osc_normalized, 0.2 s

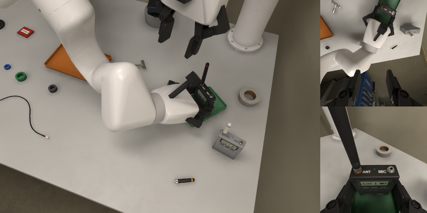R 384 174 51, -54 74 -41, 81 59 0, 71. L 439 101 323, 20 -16 -97, 48 87 -5, 50. Camera 764 108 617, -52 -6 -85, -14 99 2

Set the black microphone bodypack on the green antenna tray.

[0.091, -0.128, 0.122, 0.000, 0.000, 0.000, -1.00, 0.000, 0.000, 0.000, 0.000, 0.000, 0.000, -0.12]
